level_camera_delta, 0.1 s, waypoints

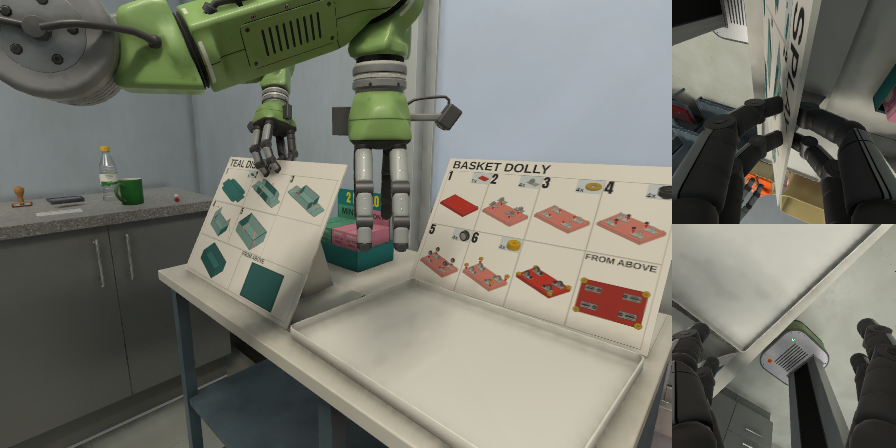R 49 103 449, 0 100 0, -3 0 -100, 126, tips 19 -75 146, 18 75 146, -18 75 146, -18 -75 146. L -133 70 827, 1 91 -42, 66 31 69, 0, tips 19 6 146, 18 -6 146, -18 -6 146, -18 6 147. Base. Camera 320, 0 23 97, 100 1 0

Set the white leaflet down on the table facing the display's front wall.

R500500500500500500500t500501500i500501499m500500500r500500500 L501503501501500500500t500478486i499528485m499530482r499470482 B500500500
